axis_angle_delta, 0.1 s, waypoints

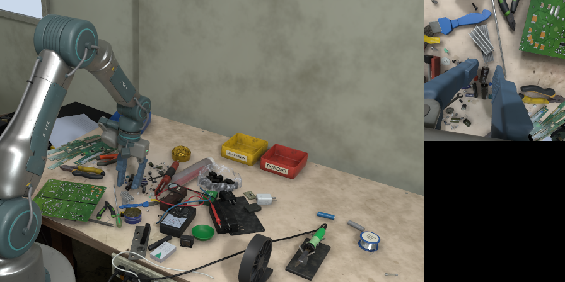R 326 406 766, -15 -4 -99, -85 52 11, 32. Camera 188 -929 1590, 26 85 -45, 96 -27 6

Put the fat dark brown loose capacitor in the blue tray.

position: -0.1 -0.1 0.2; rotation: -0.20 0.97 0.11 4.6
